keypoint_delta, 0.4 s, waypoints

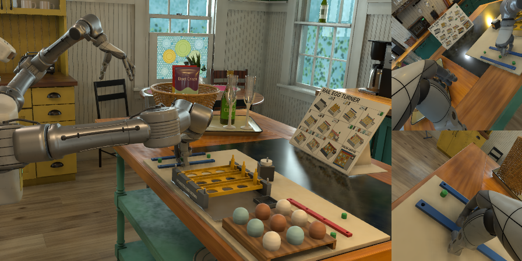R -27 546 1481, 2 100 -4, -44 5 89, 1, tips 18 40 122, 19 66 121, 7 47 74, -11 44 66. L -318 266 1734, 0 100 0, -99 0 -12, 104, tips 9 10 133, 25 -112 135, 6 -113 135, -11 -113 131. Base. Camera 561, 1 27 96, 100 -4 0

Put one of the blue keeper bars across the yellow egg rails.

R502436497498500506502499498t503526487i505477488m500500495r500502495 L500500499499500501499499502 B499500500
